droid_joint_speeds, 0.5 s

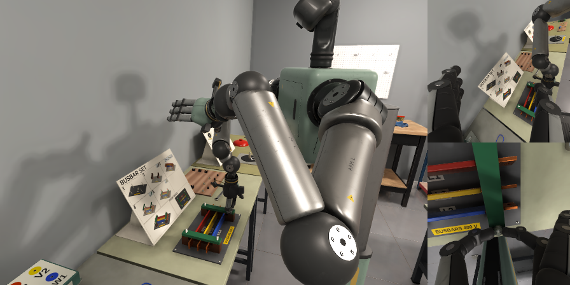R joints 66 43 -115 121 -66 -34 -82, 287 -210 902, -4 -6 -100, -39 -92 7, 11, tips 0 -16 129, 23 101 130, 0 13 131, -23 100 131. L joints 42 52 -14 144 -65 0 163, 433 47 1381, 37 -85 -37, -88 -21 -42, 126, tips 0 76 145, 23 -74 147, 0 -74 147, -23 -74 147. Torso joints 932. Base. Camera 395 782 1548, -2 -95 -31, -100 2 1

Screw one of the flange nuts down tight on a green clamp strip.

[-0.05, 0.03, 0.07, 0.00, -0.02, 0.01, 0.59, 1.00, 0.000, 0.011, -0.006, 0.000, -0.023, 0.018, 0.000, -0.019, -0.011, 0.000, -0.024, 0.020, 0.00, 0.00, 0.00, 0.00, 0.00, 0.00, 0.00, 0.00, 0.000, 0.000, 0.000, 0.000, 0.000, 0.000, 0.000, 0.000, 0.000, 0.000, 0.000, 0.000, 0.000, 0.000, 0.000, 0.000]
